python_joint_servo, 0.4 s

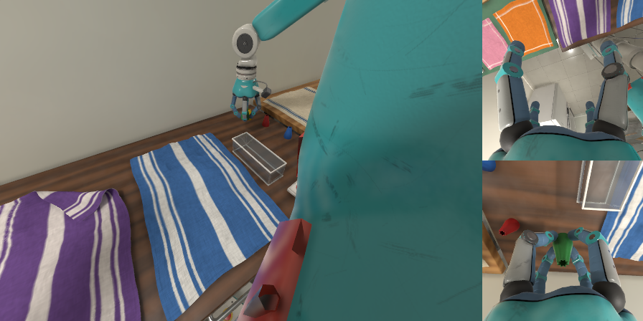R joints 35 81 -67 92 84 -56 -6, 366 -524 935, 0 1 -100, 91 42 0, 25, tips 0 -19 123, 20 0 123, 0 20 123, -20 0 123. L joints 79 63 -44 108 -76 113 -25, 406 260 1310, 0 0 -100, 0 -100 0, 126, tips 0 73 123, 73 0 123, 0 -73 123, -73 0 123. Torso joints 632. Base. Head -60 45. Camera 117 -70 1228, 36 -61 -71, -86 -51 0
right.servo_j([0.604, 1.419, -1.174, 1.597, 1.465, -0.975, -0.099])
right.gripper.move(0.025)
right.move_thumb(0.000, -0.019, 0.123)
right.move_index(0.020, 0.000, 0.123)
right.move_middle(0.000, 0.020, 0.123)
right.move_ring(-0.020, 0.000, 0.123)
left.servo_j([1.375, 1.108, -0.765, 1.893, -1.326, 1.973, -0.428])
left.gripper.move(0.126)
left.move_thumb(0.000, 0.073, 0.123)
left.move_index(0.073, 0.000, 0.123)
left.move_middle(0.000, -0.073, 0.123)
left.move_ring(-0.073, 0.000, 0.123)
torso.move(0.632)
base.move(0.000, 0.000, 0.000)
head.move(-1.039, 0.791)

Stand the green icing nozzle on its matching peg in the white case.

right.servo_j([0.427, 1.618, -1.198, 1.971, 1.288, -0.820, 0.152])
right.gripper.move(0.011)
right.move_thumb(0.000, -0.013, 0.120)
right.move_index(0.009, 0.000, 0.118)
right.move_middle(0.000, 0.011, 0.119)
right.move_ring(-0.010, 0.000, 0.118)
head.move(-1.038, 0.790)
